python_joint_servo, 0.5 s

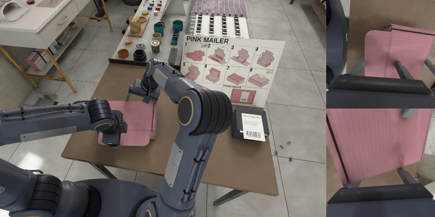R joints -14 37 7 85 2 58 11, 497 -2 48, -4 44 -90, -12 89 44, 98. L joints -70 16 -24 118 -22 56 -24, 318 25 74, 23 4 -97, 96 13 23, 88. Torso joints 411. Base. Camera 49 -205 677, 56 12 -82, 16 -99 -3
right.servo_j([-0.237, 0.653, 0.122, 1.481, 0.043, 1.018, 0.186])
right.gripper.move(0.098)
left.servo_j([-1.225, 0.278, -0.419, 2.059, -0.388, 0.984, -0.421])
left.gripper.move(0.088)
torso.move(0.411)
base.move(0.000, 0.000, 0.000)

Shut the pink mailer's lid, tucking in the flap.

right.servo_j([-0.238, 0.646, 0.126, 1.498, 0.045, 1.022, 0.181])
left.servo_j([-1.440, 0.267, -0.514, 2.186, -0.710, 0.865, -0.070])
left.gripper.move(0.085)
